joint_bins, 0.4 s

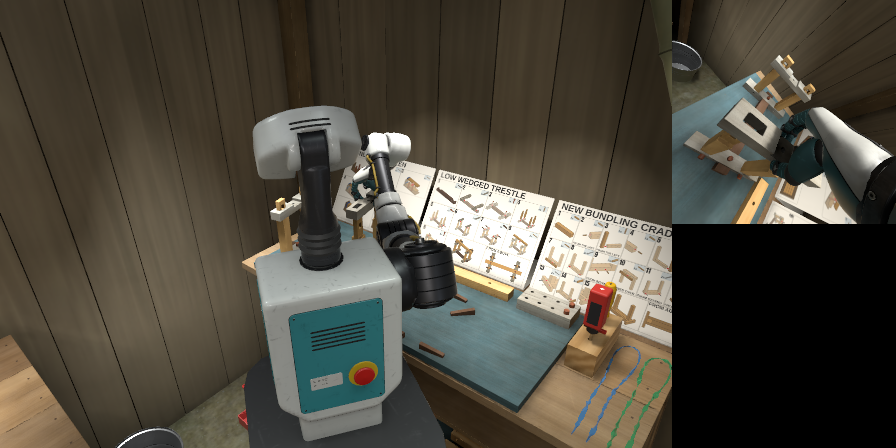R joints 65 10 60 27 -93 -46, 680 -277 300, 12 -12 -98, 73 69 0, 34, tips 16 22 124, 24 71 125, 7 71 125, -10 43 56, -22 41 51. Torso joints 422. Base. Camera -654 102 960, 87 -18 -47, -23 -97 -7

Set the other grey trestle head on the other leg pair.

124 128 129 129 131 127 50 128 128 128 128 128 128 128 128 128 128 128 128 128 128 128 128 128 128 128
